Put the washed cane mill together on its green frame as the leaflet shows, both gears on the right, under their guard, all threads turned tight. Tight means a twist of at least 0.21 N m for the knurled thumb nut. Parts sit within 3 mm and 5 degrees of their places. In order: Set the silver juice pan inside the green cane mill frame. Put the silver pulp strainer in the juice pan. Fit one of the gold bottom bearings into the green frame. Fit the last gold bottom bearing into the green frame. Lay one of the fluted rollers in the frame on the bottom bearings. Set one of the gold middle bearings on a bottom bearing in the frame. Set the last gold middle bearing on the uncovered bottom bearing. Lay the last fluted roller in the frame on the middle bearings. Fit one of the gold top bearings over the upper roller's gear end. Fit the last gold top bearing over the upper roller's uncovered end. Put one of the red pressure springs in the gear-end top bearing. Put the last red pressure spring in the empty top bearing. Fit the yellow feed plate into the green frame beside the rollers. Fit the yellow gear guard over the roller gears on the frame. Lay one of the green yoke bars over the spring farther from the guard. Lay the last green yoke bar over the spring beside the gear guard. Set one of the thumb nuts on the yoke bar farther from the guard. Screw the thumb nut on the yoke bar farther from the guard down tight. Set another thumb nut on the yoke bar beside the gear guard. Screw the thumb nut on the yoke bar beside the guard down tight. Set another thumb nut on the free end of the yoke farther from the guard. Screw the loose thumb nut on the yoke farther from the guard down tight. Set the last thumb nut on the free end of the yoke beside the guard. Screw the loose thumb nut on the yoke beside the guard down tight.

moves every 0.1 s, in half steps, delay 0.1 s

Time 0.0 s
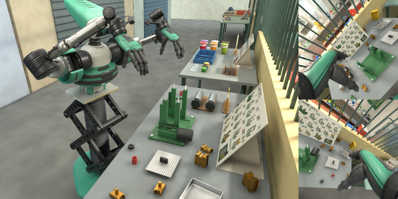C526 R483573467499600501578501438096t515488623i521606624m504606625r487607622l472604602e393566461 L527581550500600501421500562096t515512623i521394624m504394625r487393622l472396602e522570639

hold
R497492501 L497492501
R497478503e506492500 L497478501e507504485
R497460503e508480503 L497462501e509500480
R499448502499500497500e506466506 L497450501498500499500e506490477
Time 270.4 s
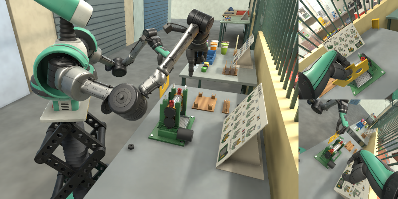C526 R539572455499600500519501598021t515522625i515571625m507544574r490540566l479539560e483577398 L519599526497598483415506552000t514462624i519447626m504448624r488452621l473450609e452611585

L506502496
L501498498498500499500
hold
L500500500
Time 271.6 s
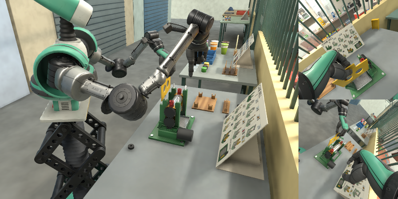C526 R539572455499600500519501598021t515522625i515571625m507544574r490540566l479539560e483577398 L520601524496598482415507553000t514462624i519447626m504448624r488452621l473450609e452612584

L499512502
L497510501
L497508497t502484494r501502499
L498508493
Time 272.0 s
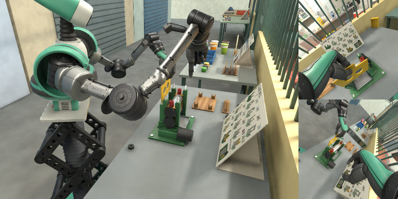C526 R539572455499600500519501598021t515522625i515571625m507544574r490540566l479539560e483577398 L520604525496598482415506553000t514462624i519447626m504448624r488452621l473450609e450613585

L498506493
L499506497497500501500
L499506502495500503500
L502508507495500503500
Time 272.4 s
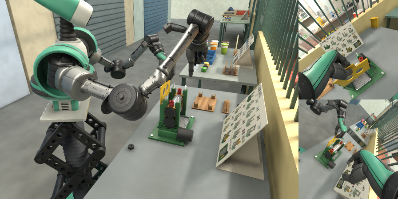C526 R539572455499600500519501598021t515522625i515571625m507544574r490540566l479539560e483577398 L519606523496598482415506553000t515462624i519447626m504448624r488452621l473450609e450614584

L503508509495500503500
L503508509493500502500
L502506507493500502500
L501504504
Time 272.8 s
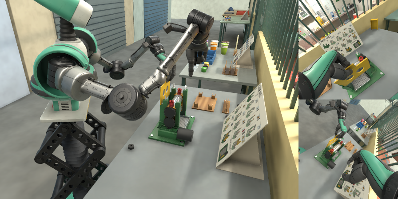C526 R539572455499600500519501598021t515522625i515571625m507544574r490540566l479539560e483577398 L520608525494597476415508553000t515462624i519447626m504448624r488452621l473450609e447616585

hold
hold
L500486500
L500472500r500501499
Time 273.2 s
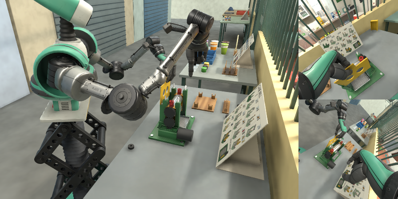C526 R539572455499600500519501598021t515522625i515571625m507544574r490540566l479539560e483577398 L520608526494597475415508552000t515462624i519447626m504448624r488452621l473450609e447616585

L500466500
L500470500
L497480501
hold
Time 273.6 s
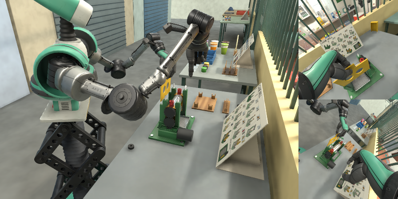C526 R539572455499600500519501598021t515522625i515571625m507544574r490540566l479539560e483577398 L520602526494597476415508553000t515462624i519447626m504448624r488451621l473450609e450613585

L500496500
hold
hold
hold
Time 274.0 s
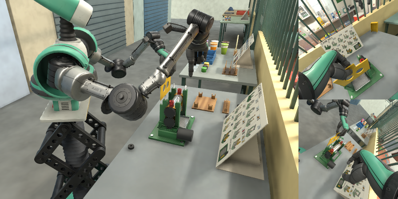C526 R539572455499600500519501598021t515522625i515571625m507544574r490540566l479539560e483577398 L520601526494597476415508552000t515462624i519447626m504448624r488451621l473450609e451613585

hold
L499498497504500499500
L499496496508498496500
L498496493510498495500
L499498491512498496500
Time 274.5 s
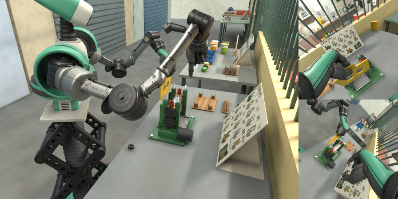C526 R539572455499600500519501598021t515522625i515571625m507544574r490540566l479539560e483577398 L520601525495598479415507552000t515462624i519447626m504448624r488451621l473450609e452612584

L498498493509498497500m500502498r500501500
L499498496508498496500
L499498497
L501498498503500499500
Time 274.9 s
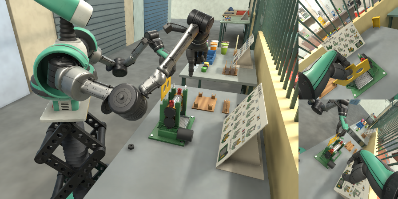C526 R539572455499600500519501598021t515522625i515571625m507544574r490540566l479539560e483577398 L520601524498599486414506551000t515462624i519447626m504448623r488451622l473450609e453611584

hold
hold
L498498499
hold
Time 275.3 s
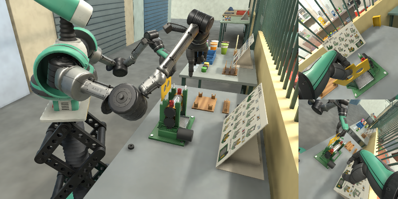C526 R539572455499600500519501598021t515522625i515571625m507544574r490540566l479539560e483577398 L520601524498599486414506551000t515462624i519447626m504448623r488451622l473450609e453610584

hold
hold
L500502500502500501500
L498506499503498499500
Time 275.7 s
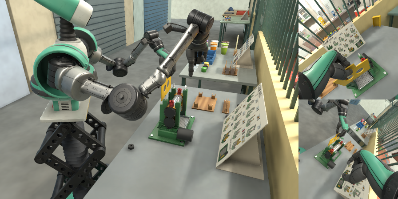C526 R539572455499600500519501598021t515522625i515571625m507544574r490540566l479539560e483577398 L520601524498599486414506551000t515462624i519447626m504448623r488451622l473450609e453610584

L496508499
L496510501501498498500
L497510501
L500510500
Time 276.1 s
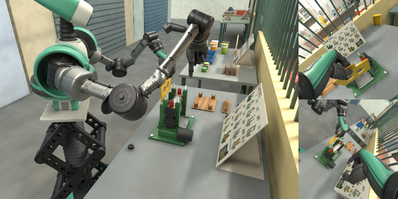C526 R539572455499600500519501598021t515522625i515571625m507544574r490540566l479539560e483577398 L520603524499599487414506550000t515462624i519447626m504448623r488451622l473450609e452611585

L500510500
L499508497
L496506494t501485495m500501500
L496506494
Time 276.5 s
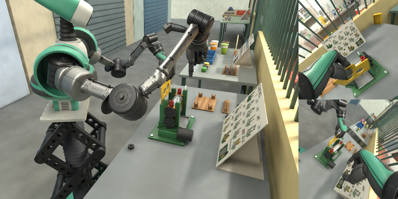C526 R539572455499600500519501598021t515522625i515571625m507544574r490540566l479539560e483577398 L520606524499599488414506550000t515462624i519447626m504448623r488451622l473450609e450613585

L499506497497500501500
L501506503495500503500
L502508507495500503500
L503508509493500502500
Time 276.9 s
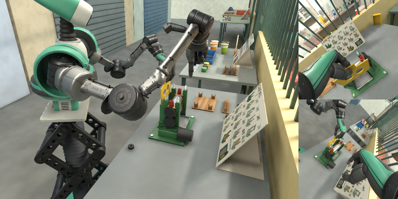C526 R539572455499600500519501598021t515522625i515571625m507544574r490540566l479539560e483577398 L520607523498599485414506550000t514462625i519447626m504448624r488451622l473450609e449614585

L503506509492500504500
L501504509
L501500504497500501500
hold
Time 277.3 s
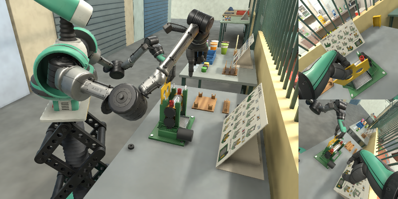C526 R539572455499600500519501598021t515522625i515571625m507544574r490540566l479539560e483577398 L520609525496598481414506550000t514462625i519447626m504448624r488451622l473450609e448615585

L500498500
hold
hold
L499518502
L501536503499498502500
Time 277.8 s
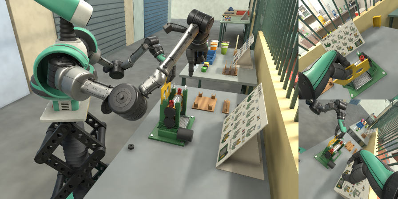C526 R539572455499600500519501598021t515522625i515571625m507544574r490540566l479539560e483577398 L520609525496598481414507550000t514462624i519447626m504448624r488451622l473450609e448615585

L501550503
L501556503
L501558503499500502500
L500556500
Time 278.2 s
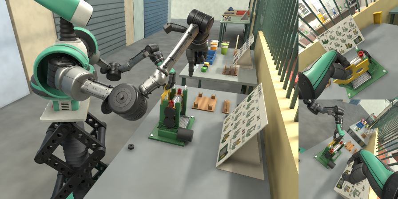C526 R539572455499600500519501598021t515522625i515571625m507544574r490540566l479539560e483577398 L521622526495598480413505549000t514462624i519447626m504448624r488451622l473450609e442619586

L500546500
L500534500
L499524502
L499518502
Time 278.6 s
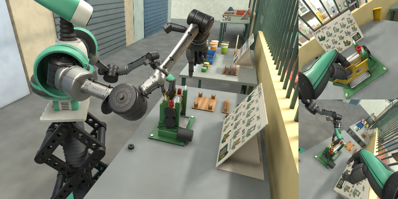C526 R539572455499600500519501598021t515522625i515571625m507544574r490540566l479539560e483577398 L521630526495598480413505549000t514462624i519447626m504448624r488451622l473450609e438622586

L500510500
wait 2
Lt501492498i500506498
L498500499t501500500i500501500m500501500r500501500
Lt500501500i500499500m500499500r500499500l500499500
Lt500501500i500498500m500498500r500498500l500498500
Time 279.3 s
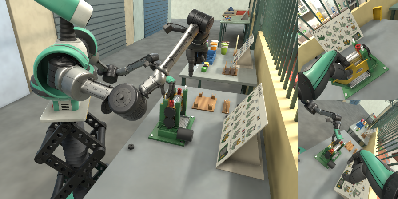C526 R539572455499600500519501598021t515522625i515571625m507544574r490540566l479539560e483577398 L521631526495598480413505549002t515463625i519446626m504448624r487450622l473450609e437622586

Lt500502500i500498500m500497500r500497500l500497500
L500498500t500503500i500497500m500496500r500496500l500496500
Lt500508500i500490500m500491501r500488500l499488500
Lt500508500i501489500m500490501l500486500
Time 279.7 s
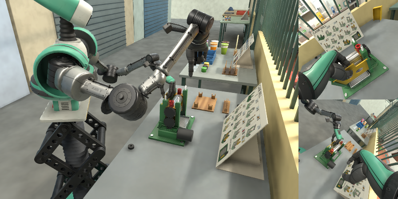C526 R539572455499600500519501598021t515522625i515571625m507544574r490540566l479539560e483577398 L521631526495598480413505549010t514467625i519442626m504442624r487445622l473444609e438622586

Lm500492501r500492499
Lr500494500l500493500
Lm500498500l500497500
Li501500499
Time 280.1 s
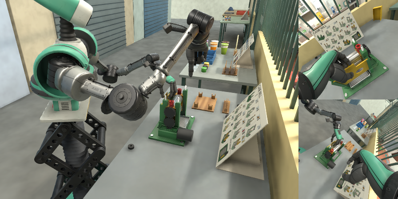C526 R539572455499600500519501598021t515522625i515571625m507544574r490540566l479539560e483577398 L521631526495598480413505549024t514473625i520433626m504434625r487434622l472432609e438622586

Rt500497501i500505502m499500504
Rt500487501i501515502m498505522 Lt501500500
Rt500475501i503525501m498527543
Rt501474499i507527498m500551545
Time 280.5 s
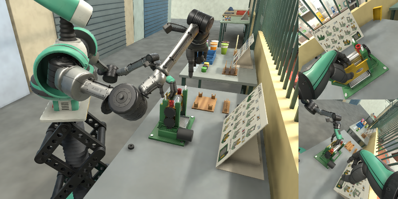C526 R539572455499600500519501598043t515509626i517587628m505548598r490540566l479539560e483577398 L521631526495598480413505549024t515473625i521433625m504434625r487434622l473431609e438622586

Rt500478497i504516497m502557527
Ri505509497m501534507
Rm501517499
hold
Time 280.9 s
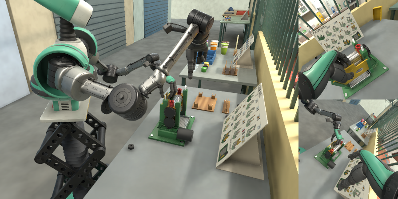C526 R539572455499600500519501598096t515488623i523601626m506602625r490540566l479539560e483577398 L521631526495598480413505549024t515473625i521433625m504434625r487434622l473431609e438622586

R501500498m500504500 L500496500
R504510482500508500500 L500480500
R510522463500516500500 L500462500
R516536438500526500500 L500444500e523490495
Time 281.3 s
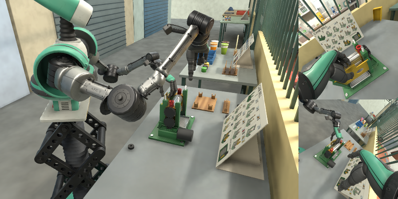C526 R539574453499600500523501597096t515488623i523602626m506606625r490540566l479539560e482577397 L521628526495598480413505549024t515473625i521433625m504434625r487434622l473431609e438621586

R523546419500534500500 L501434504
R526554410500538500500 L501430528506504500500
R527556408500538500500 L502432558513508498500
R527558408500540500500 L505438580516508497500
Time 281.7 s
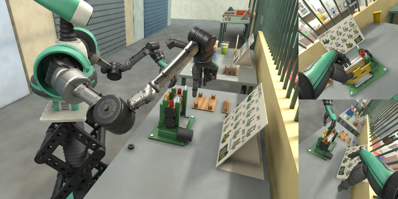C526 R545586433499600500550501587096t515487623i523602626m506606625r490540566l479539560e471582386 L521613532495599485415504552024t515473625i521433625m504434625r487434622l473431609e445615588

R527556408498540499500 L506446590514508496500
R525556407498540499500 L505450592512508496500
R525556405500540500500 L506450590512506496500
R527556406500540500500 L505450586512506496500
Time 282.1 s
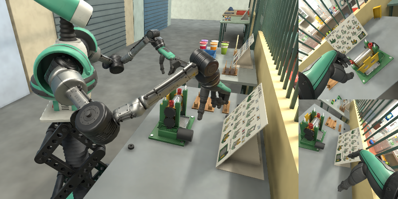C526 R551598413499600500573501568096t515487623i524602626m506606625r490540566l479539560e462583378 L522602552498600495417501556024t515473625i521433625m504434625r487434622l473431609e446607595

R527556406498540499500e467492478 L506454578511506497500
R527556408499540497500 L506464559509504499500
R527558408499540497500 L504474539505502497500
R527558408498540499500 L500486519503502499500
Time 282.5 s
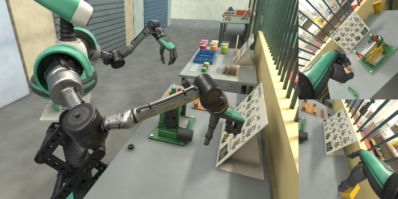C526 R556609395499600500588501547096t515487623i524602626m506606625r490540566l479539560e457582375 L523594564500600501419499559024t515473625i521433625m504434625r487434622l473431609e446601599

R527558406500540500500 L500494506
R529556406500540500500
R529558408498540499500
R527554412498538499500 L500500500
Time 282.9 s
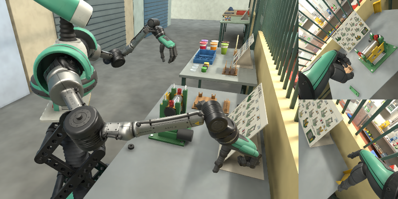C526 R562621375499600501598501519096t515487623i524602626m506606625r490540566l479539560e457584376 L523593566500600501420499559024t515473625i521433625m504434625r487434622l473431609e446600600

R525550420498536499500
R520538439498528499500
R513526460498518499500
R506512481498510499500
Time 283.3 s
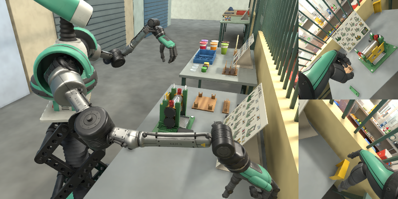C526 R567631359499600501600501496096t515487623i524602626m506606625r490540566l479539560e462587380 L523593566500600501420499559024t515473625i521433625m504434625r487434622l473431609e446600600

R504504495
hold
hold
R500500500
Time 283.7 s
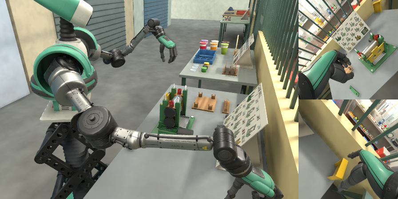C526 R567632357499600500600501493096t515487623i524602626m506606625r490540566l479539560e464587381 L523593566500600501420499559024t515473625i521433625m504434625r487434622l473431609e446600600

hold
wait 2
R506514500
R513532498501498498500
R515542499
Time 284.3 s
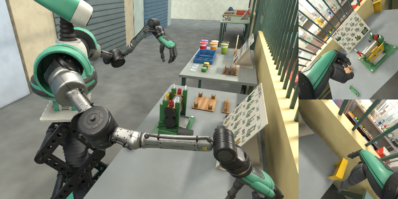C526 R568633357499600500600501493096t515487623i524602626m506606625r490540566l479539560e464588382 L523593566500600501420499559024t515473625i521433625m504434625r487434622l473431609e446600600

R511542497501498498500
R506536500
R502530501
R500518500498500499500
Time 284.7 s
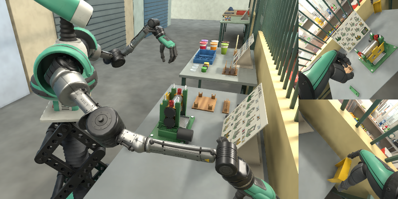C526 R570643357500600501600500495096t515487623i524602626m506606625r490540566l479539560e468591386 L523593566500600501420499559024t515473625i521433625m504434625r487434622l473431609e446600600

hold
hold
Rt500507502i500499500m500497500
Rt500513502i500494500m500491500
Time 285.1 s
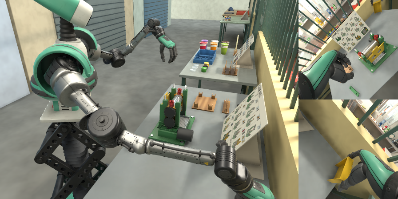C526 R570644357500600500600500495096t515489623i523601626m506606625r490540566l479539560e468591386 L523593566500600501420499559024t515473625i521433625m504434625r487434622l473431609e446600600

Rt500515501i500491499m500488500
Rt500505500m500488500
Rt500495499i500507499m500488500
R500498500t500506501i500499501m500499500
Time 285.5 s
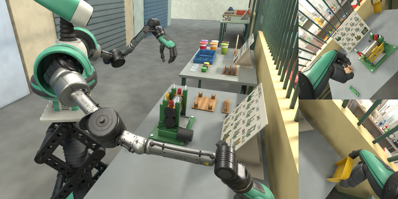C526 R570644357500600500600500495083t515496624i524596625m506593625r490540566l479539560e468591386 L523593566500600501420499559024t515473625i521433625m504434625r487434622l473431609e446600600

Rt500520501i500492501m500497500r500501498l500500498
Rt501533500i499484501m500494500r500500497
Rt501529499i499487500m500487499l501500497
Ri499486501m500486499r500500497
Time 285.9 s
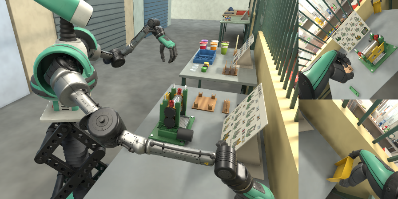C526 R570644357500600500600500494079t515501625i524595626m506595625r490540564l479539558e468591386 L523593566500600501420499559024t515473625i521433625m504434625r487434622l473431609e446600600

Ri499485501r500500497l501501497
Rr500500497
Rr500500497l500500498
R500496500r500500497l500500498
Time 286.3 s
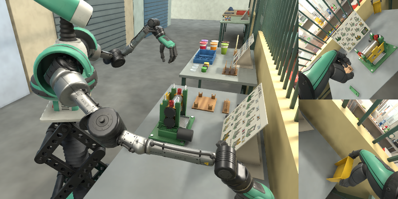C526 R570644357500600500600500494078t515501625i523594625m507595625r491540561l479540555e468591386 L523593566500600501420499559024t515473625i521433625m504434625r487434622l473431609e446600600

R499482502
R496468505
R485460518r499501498l500501498
R472460535
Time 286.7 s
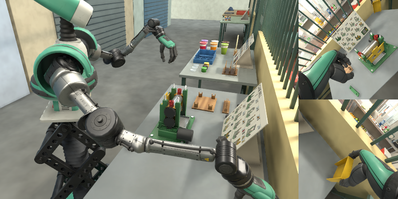C526 R569639359500600500600500494078t515501625i523594625m507595625r490540558l479540552e465590383 L523593566500600501420499559024t515473625i521433625m504434625r487434622l473431609e446600600

R461460552e436484453
R454462563r500502499l500501499e436470453
R453464566
R456466563
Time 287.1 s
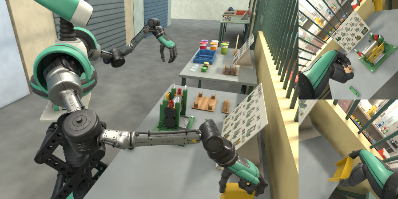C526 R560631371501600499600499495078t515501625i523594625m507595625r490542556l478541551e452585373 L523593566500600501420499559024t515473625i521433625m504434625r487434622l473431609e446600600

R466474550
R478482533
R488490517
hold
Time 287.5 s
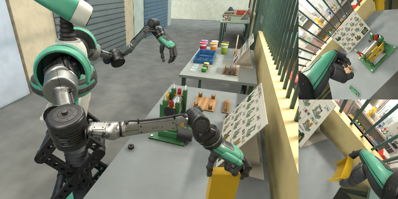C526 R555627379500600500600500495078t515501625i523594625m507595625r490542556l478542551e447580370 L523593566500600501420499559024t515473625i521433625m504434625r487434622l473431609e446600600

R499498502
hold
hold
hold
R497490516
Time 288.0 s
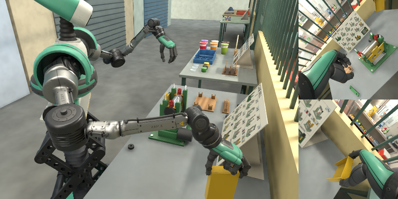C526 R555627379500600500600500495078t515501625i523594625m507595625r490542556l478542551e447580370 L523593566500600501420499559024t515473625i521433625m504434625r487434622l473431609e446600600

R494482536500498500500
R492472561
R492466580497496501500
R491460590
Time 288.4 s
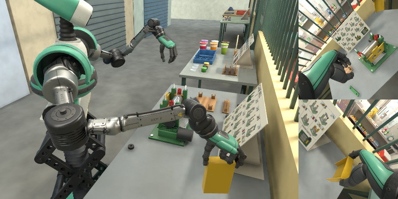C526 R554622391500600500600500497078t515501625i523594625m507595625r490542556l478542551e448580370 L523593566500600501420499559024t515473625i521433625m504434625r487434622l473431609e446600600

R490458594498496499500
R489458595498496499500
R489458595498494499500
R490458598
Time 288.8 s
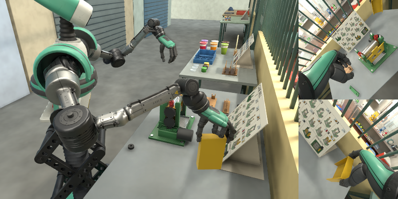C526 R551613411501600498600499500078t515501625i523594625m507595625r490542556l478542551e453583374 L523593566500600501420499559024t515473625i521433625m504434625r487434622l473431609e446600600

R490458598499496502500
R491458596499494502500
R489458595498494499500
R489458595498496499500e557506544
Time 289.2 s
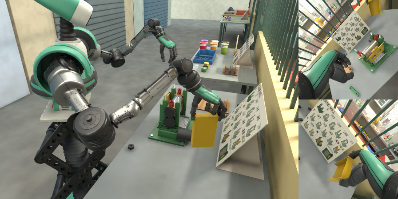C526 R549604432500600497600500503078t515501625i523594625m507595625r490542556l478542551e464588382 L523593566500600501420499559024t515473625i521433625m504434625r487434622l473431609e446600600

R489458597498496499500
R489458595498496499500
R489458595498496499500
R490460592499496502500
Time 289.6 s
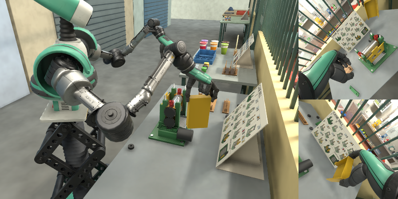C526 R547597449501600496600499505078t515501625i523594625m507595625r490542556l478542551e473588390 L523593566500600501420499559024t515473625i521433625m504434625r487434622l473431609e446600600

R491464583499494502500
R494472561
R495482540
R497490520501500498500
